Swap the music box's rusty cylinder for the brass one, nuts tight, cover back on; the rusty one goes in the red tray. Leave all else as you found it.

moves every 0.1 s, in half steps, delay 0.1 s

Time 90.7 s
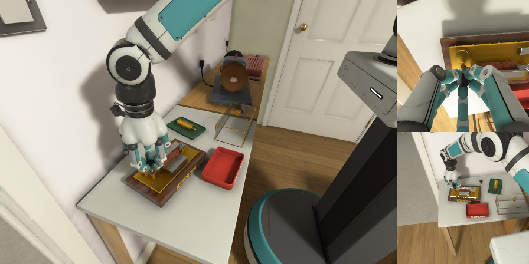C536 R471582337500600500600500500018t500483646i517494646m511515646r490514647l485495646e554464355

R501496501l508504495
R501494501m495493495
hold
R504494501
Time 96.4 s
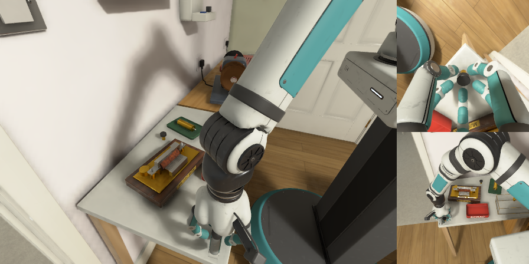C536 R513596300500600500415500553035t500475647i525492647m515521646r485521647l476492647e569453334

R473460546
R460464563
R452468575
R451470580
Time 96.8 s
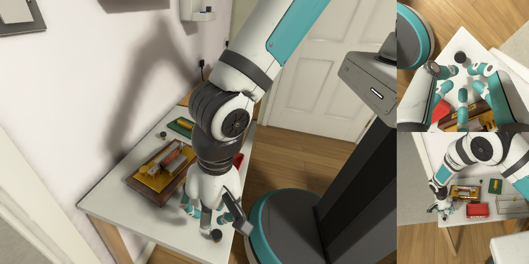C536 R506588311500600499416500554035t500475647i525492647m515520646r485521647l476492647e567449342

R450472581
R450472581
R450472581
R450472581
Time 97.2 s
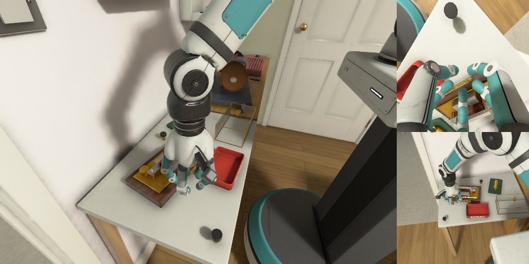C536 R494582328500600499415501553035t500475647i525492647m515520646r485521647l476492647e564448352

R450474581
R451478577
R457484569
R471498551
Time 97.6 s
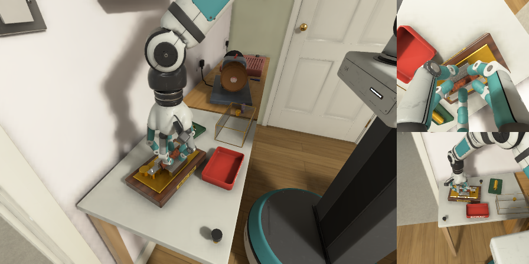C536 R483577345500600499416501553035t500475647i525492647m515520646r485521647l476492647e561451361

R482508532
R492506515
hold
hold
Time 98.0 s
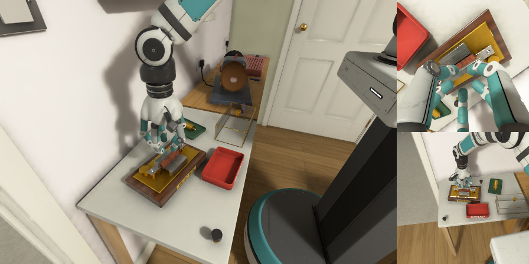C536 R479578351500600500415501553035t500475647i525492647m515520646r485521647l476492647e559453362

hold
Rt500497501i504499501m502503502r498502501l495498502
Rt500481505i523493506m511515505r489514504l480494505
Rt500462506i559481500m525534506r476533505l441481501
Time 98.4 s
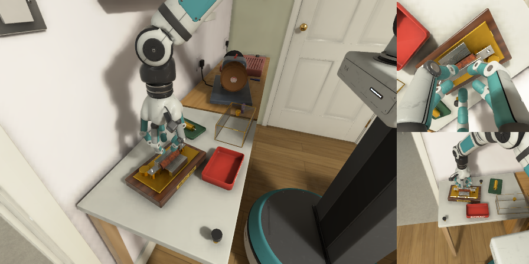C536 R479578351500600500416500553043t500470648i530490649m517524648r483524648l471491649e559453362

Rt500443500i577475486m531542501r469542501l422475486
Rt500454496i566479478m529540496r471540496l433478479
Rt500469493m518525493l461487479
Ri516495488m509513495r491513495l485495488
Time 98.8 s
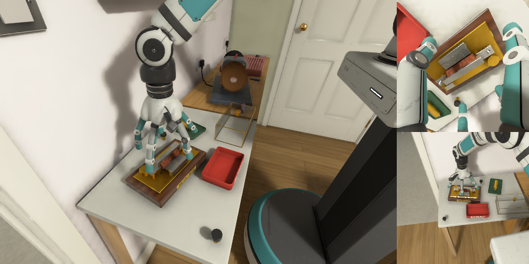C536 R479578351500600500416500553154t500414648i606466635m550568649r450568649l395466636e559453362

Ri507497494l492497493
hold
Rt500501500i502499498l494498494
Rt500508500m498497500r502497500l497499497
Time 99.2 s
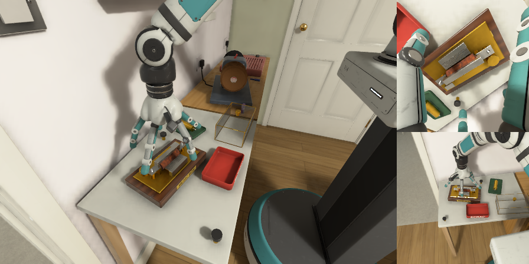C536 R479578351500600500416500553158t500409646i613463629m553573647r447573647l389464631e559453362

R503500503t500511500m496494500r504494500
Rt500512500m494492500r506492500
R501500501t500510500m494492500r506492500
R501500501t500507500m494491500r506492500
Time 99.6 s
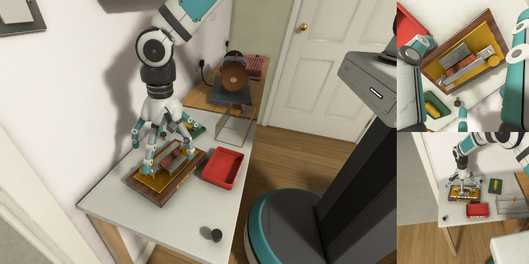C536 R479579351500600500416500553142t500422647i610464632m547564647r453564647l389464631e559453362

R501502501t500506500m494491500r506491500
Rt500505500m493491500r507491500
R501500501t500505500m493491500r507491500
R503500500t500506500m493491500r507491500
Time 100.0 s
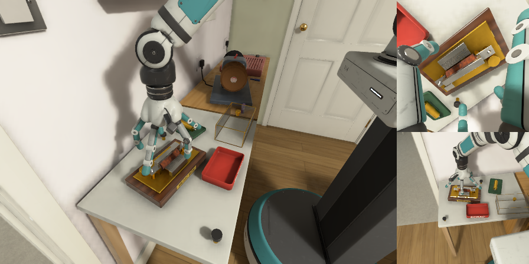C536 R479580351500600500416500553120t500430647i610464632m539554647r461554647l389464631e559453362

R504502501t500507500m493491500r507491500
Rt500508500m493491500r507491500
R501500501t500508500m493491500r507490500
R501500501t500508500m493490500r507490500
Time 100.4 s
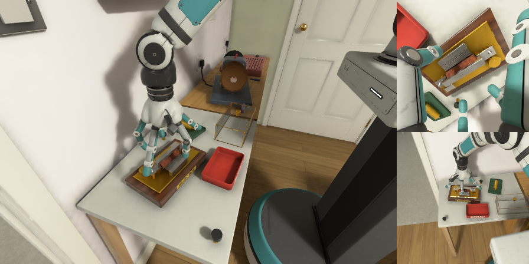C536 R479580351500600500416500553097t500438647i610464632m531544647r468544647l389464631e559454362

R501502501t500508500m493490497r507490497
Rt500508500m493490493r507490493
R501500501t500510500m493490490r507490490
R501500501t500511499m494491488r506491488
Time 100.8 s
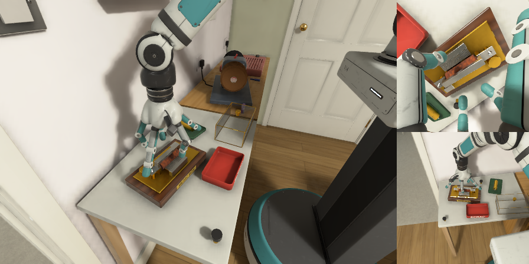C536 R479581351500600500416500553070t500448647i610464632m523531641r477531641l389464631e558454362

R503502503t500511496m494492492r506492492
R504502501t500511491m494492495r506492495
Rt500511489m494492499r506492499
R501500501t500511489m497495499r503495499
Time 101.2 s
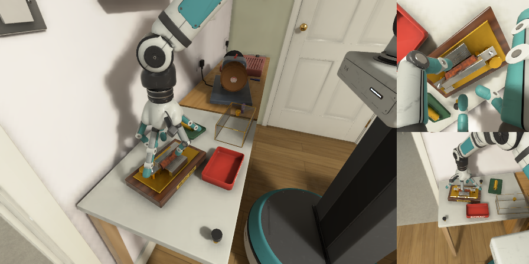C536 R479582351500600500416500553045t500463639i610464632m516522633r484522633l389464631e558454362

R501502501t500511494m497496500r503496500
Rt500509497
R501500501t500507500
R501500501t500505500
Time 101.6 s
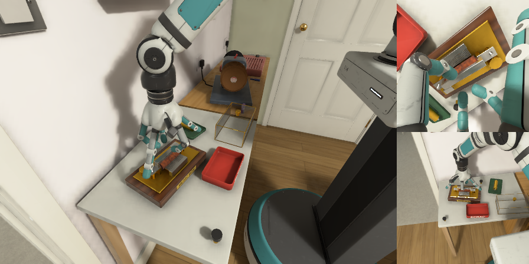C536 R479582351500600500416500553031t500474633i610464632m513518633r487518633l389464631e558455362

R504502501t500498500m499498499r501498499
Rt500502500i504499496m500500499r500499500
R501498501m500500499r500500499
Rm500501500r500501500
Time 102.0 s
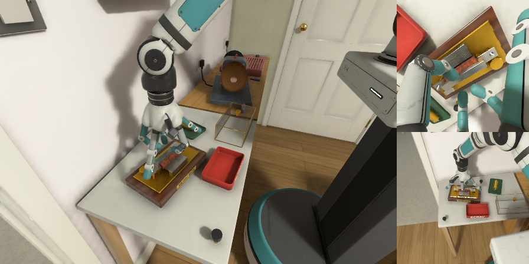C536 R479583351500600500416500553028t500476633i610464631m513517632r487517632l389464631e558455362

hold
hold
R503514500
R503530500
R503530500500502500500
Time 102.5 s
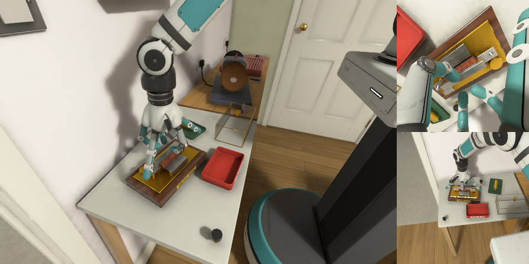C536 R479585351500600500416500553028t500478633i611464631m512518632r487518632l389464631e556457362

R501520501
R501510501
hold
hold
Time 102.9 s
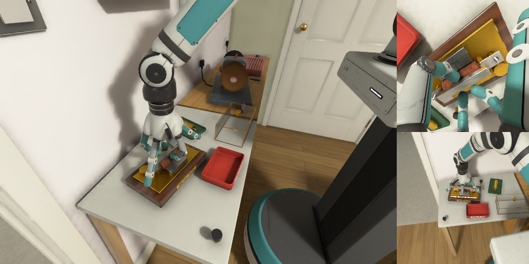C536 R479590351500600500416500554028t500478633i611464631m512518632r487518632l389464631e555459362

Rt500502499i502499498m500499500r500499500
Rt500505499m498496500r502496500
Rt500505500
Rt500504500m497496500r503496500
Rt500504500m497496500r503496500
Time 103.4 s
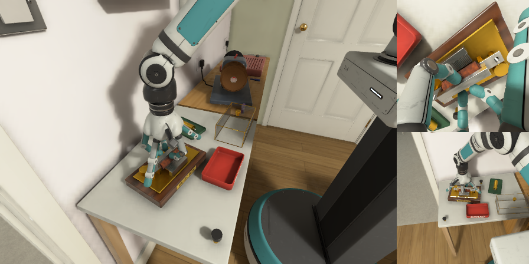C536 R479589351500600500416500554019t500483633i611464631m511515632r489514632l389464631e555459362

Rt500505500m497496500r503496500
Rm497496500r503496500
Rt500499500m499498500r501500500
Rt500502498i501500499m499498498r501498498l499500499
Rt500505495i498501502m498497496r502496496l502501501
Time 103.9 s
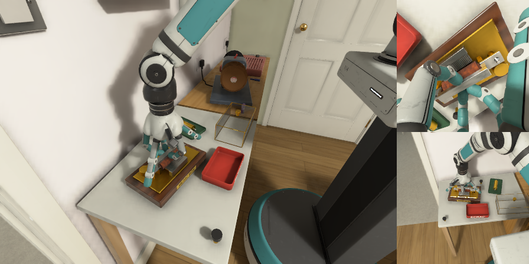C536 R479589351500600500416500554013t500485633i611464631m508512633r492512633l389464631e555459362

Rt500508494i495502505m497495495r503495495l505502504
Rt500507495i493503506r502495496l506502505
Rt500506496i492503506m498495497r502495497l505502504
Ri494502505l503501502
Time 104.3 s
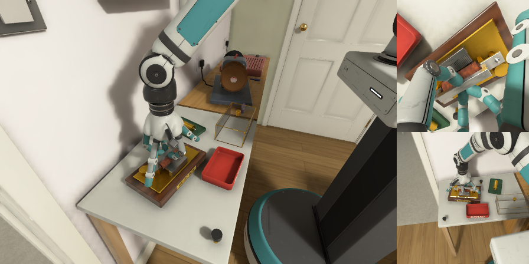C536 R479590351500600500416500554011t500486632i606466635m508511631r492511631l397467638e555459362

Ri494502504
R501494501i493502504
R503484503i496501502l498499499
R503474500i495501503
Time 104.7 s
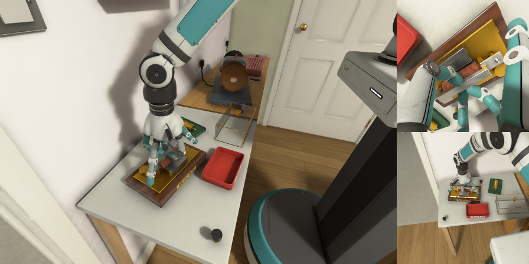C536 R479589351500600500416500554011t500486632i598469641m508511632r492511632l403469642e556459362

R507470493500504500500i495502503
R514472481500508500500
R530484457500518500500
R541494435500530500500
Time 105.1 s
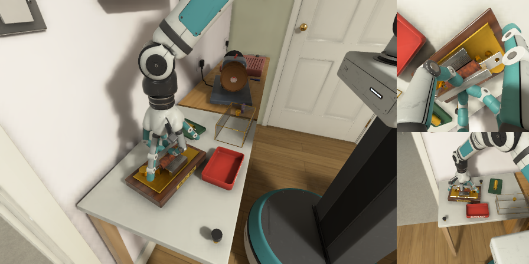C536 R481584348500600500419500558011t500486632i593470644m508511632r492511632l400468640e559454359

R548504425500542500500
R550510422500548500500i498500500r501495497l501500500
R552518420500552500500
R551526425499552499500i498500501m499495497l502501501
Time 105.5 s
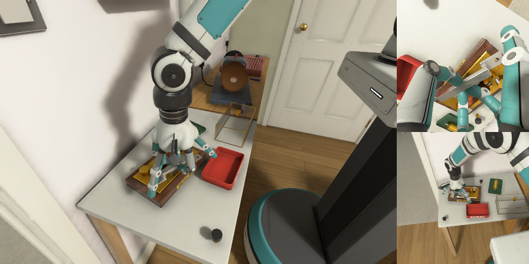C536 R491586331500600500441500581011t500486632i591471644m508511632r492511632l401468640e562452350

R546540433497548500500i499500501l504502503
R535554445499544501500l505502503
R524556467500532500500
R513550485499520499500l501500500
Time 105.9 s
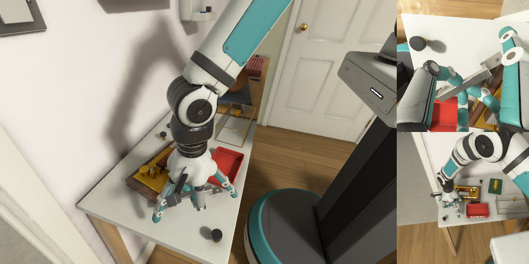C536 R500596317500600500472500596011t500486632i590471645m508511632r492511632l405469643e562457343

R505534497l501500500
R501520499499502501500l502501501
R501508501
Rl503501502
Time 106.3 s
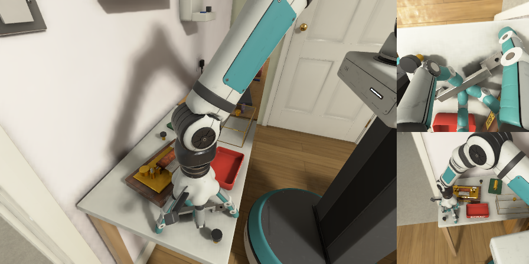C536 R501604316500600499479501598011t500486632i590471645m508511632r492511632l407470644e560461342

hold
hold
Rt500503498m499497499r501497499l501500500
Rt500500499m500499500r500499500l499500499
Rt500499500m500501500r500501500
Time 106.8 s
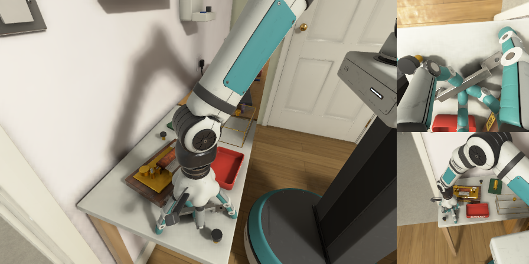C536 R501604316500600499478501598011t500486632i590471645m508511632r492511632l410471645e560461342

Rm501501500r499501500
Rt500499499m501501499
Rm501501499r499501499
Rt500495499i502500499m504504499r496504499l499499499
Rt500495500i512496493m503504500r496504500l489496494
Rt500496501i513496492m503504501r497504501l487496492
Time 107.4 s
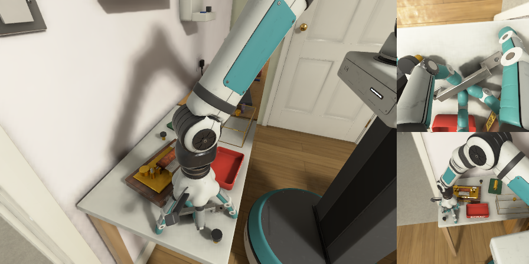C536 R501603316500600499478501598021t500481631i592470644m511515631r489515631l406470643e560461342

Ri513496492l487496491
R501490501i512496491l490497491
R501476501i511496491l490496491
R499460507500496500500t500497500m502503500r498503500
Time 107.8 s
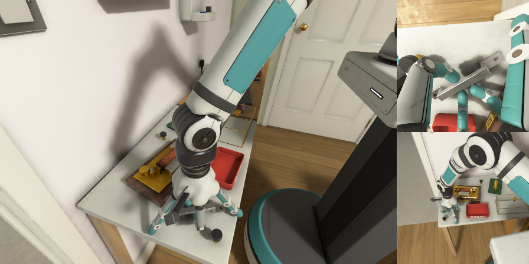C536 R500601316500600499478501598025t500479633i608465634m512517632r488517632l395466636e561460342

R494450516500490497500t500494500m504505500r496505500
R482450532495480493500
R468454554492468491500i501500499l497499498
R456458571490458491500i501500499
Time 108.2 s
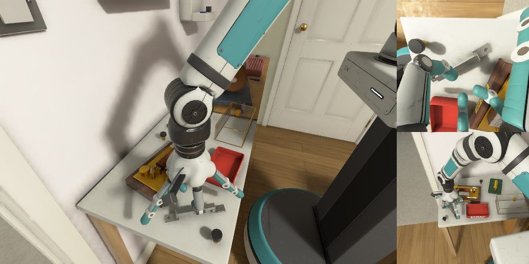C536 R496591323504600497464505593037t500473633i612463630m515521632r484521632l390464632e561455348

R452466578488450489500l497499497
R451472580487448488500
R451474580485448490500
R452482578484454491500l499500499
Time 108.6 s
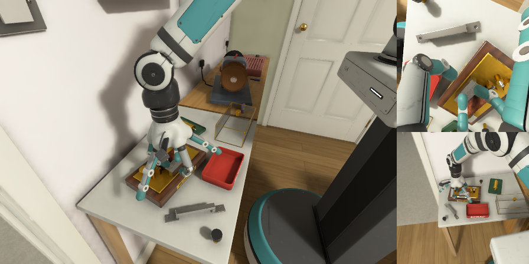C536 R485585340515598490433518572038t500473633i613463629m516522632r484522632l388463630e555460359

R456492574487462494500
R467504559490470496500
R481516534494482498500
R492518515496492499500
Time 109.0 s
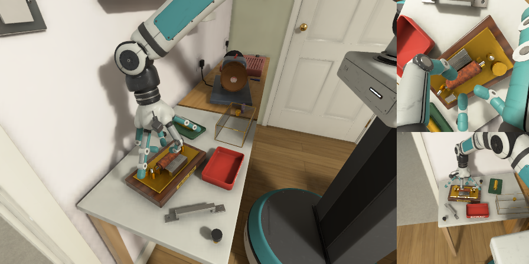C536 R478586352522597486419526553038t500473633i613463629m516522632r484522632l387463629e550470367

R500510506
R503500503
R501496501501500501500
hold
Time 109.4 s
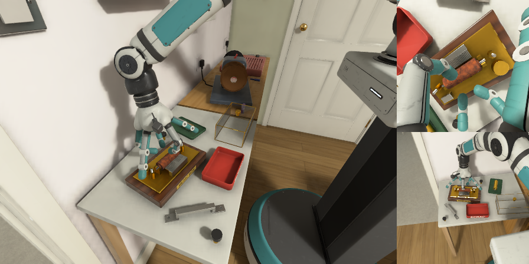C536 R477587352522597486419526552038t500473633i613463629m516522632r484522632l387463629e550471367

hold
hold
R507516498
R511534496
R511534496
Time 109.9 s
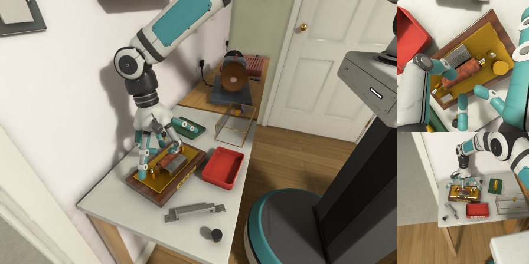C536 R478590352522597486419526552038t500473633i613463629m516522632r484522632l387463629e549473367

R508524497
R506510500
R504502501
hold
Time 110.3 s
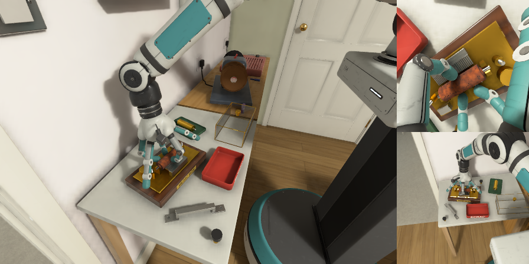C536 R479594351522597486419526552038t500473633i613463629m516522632r484522632l387463629e549475366

Rt500502500m499499500r501499500
Rt500505500m497496500r503496500
hold
Rt500505500r503496500
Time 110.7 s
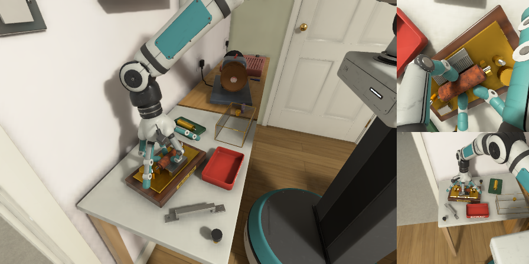C536 R479595351522597486419526552031t500476633i613463629m514519632r486519633l387463629e549475366

Rt500499500m497496500r503496500
Rr503496500
Rm497496501r501500500
Rm497496500r499501500
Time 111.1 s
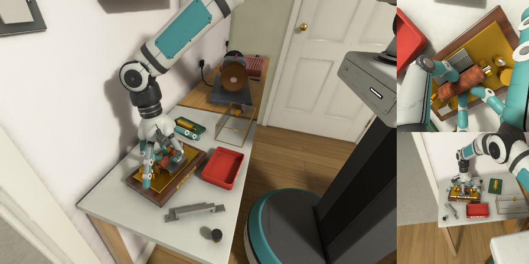C536 R479595351522597486419526552026t500475633i613463629m511516633r489516633l387463629e549475366

Rm499498500
Rt500504498i499500501m499498497r502496498l501501501
Rt500507496i495502505m498495495r505493496l505502505
Rt500510494i494502505m496493493r506492494l506502505
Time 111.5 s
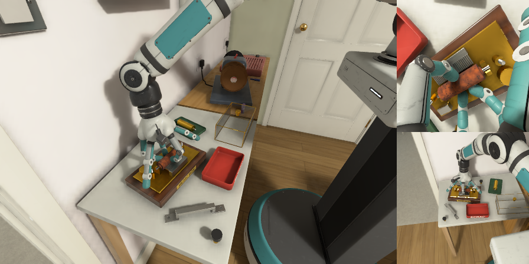C536 R479595352522597486419526552024t500477632i612464630m510515633r489516632l388464630e549475366

Rt500508495i494502505m496493494r505493495l506502505
Ri494502505m496492494r504492495l506502505
Ri494502505l506502505
Ri494502505m497492495r502492495l506502504
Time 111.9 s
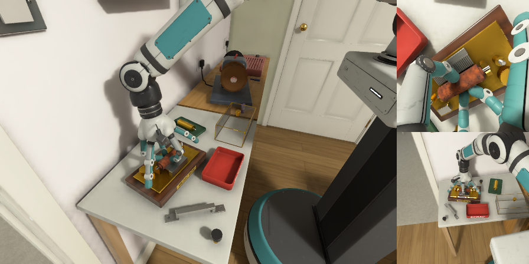C536 R479595352522597486419526552023t500477632i605466636m510515632r491516632l395466636e549475366

Rt500508495i494502504l506502504
R503494500i495502503l507502504
R503482500i497501502m498492495l507502504
R507470501500498500500i496501503m498491495l507502504
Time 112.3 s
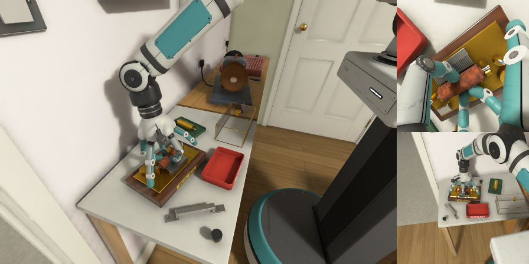C536 R479594351522597486419526552023t500477632i598468641m509515632r491515632l403469641e549474366

R530464502500498503500i495501503l507502504
R555468504503496505500i498501501r501492495l506502503
R584476505505494507500i502500499r501491495
R601486507505494510500i501500499r498490496
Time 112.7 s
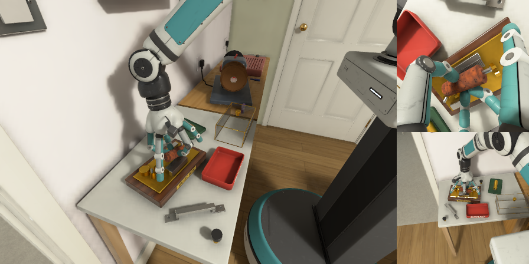C536 R490588352519598489416522550022t500477632i596469643m509514632r492516632l410471645e555459366

R607490506505492512500
R608496505508492512500i500499500m500493495
R606504503509492511500i498500501r500491495
R598514504506492508500
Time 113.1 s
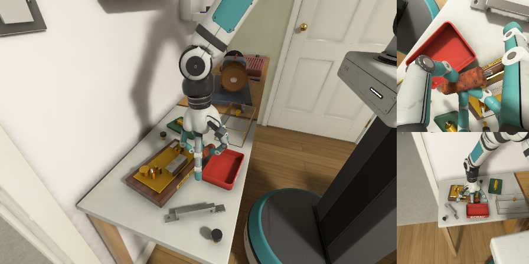C536 R512588353510599495412511546022t500476633i597468642m508514632r491515632l411471645e566443364

R570522503503494505500t500509494i501500500m501492496
R537526503502498504500i500500499
R516518500
R507506501
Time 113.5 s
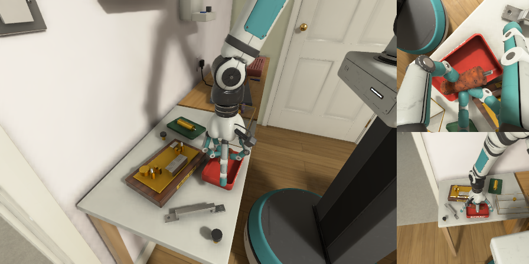C536 R522593353506600497410507544022t500476633i594469643m509514632r491515632l411471645e568441363

Ri496501502m501492496r499490495
Ri495502503
R501498501
R499510501500498500500
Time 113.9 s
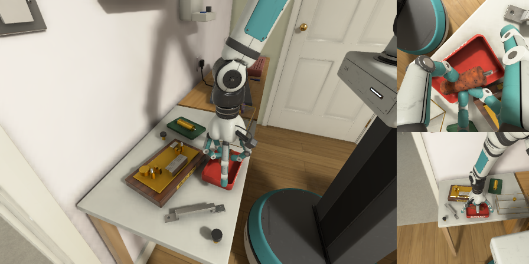C536 R522593353506600496410507544023t500476633i590470645m509514632r490515632l411471645e568441363

R499522501
R500528503
R500528503m502492496r499491495
R500522503
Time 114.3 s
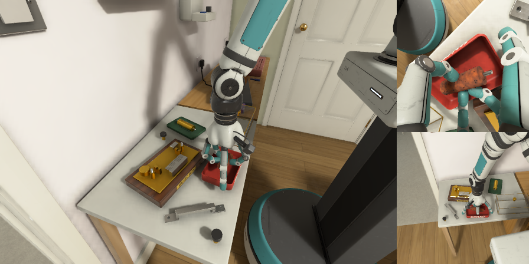C536 R522599353507600497410507543023t500476633i589471645m509514632r490515632l411471645e564446362

R501514501
R503504500
hold
hold
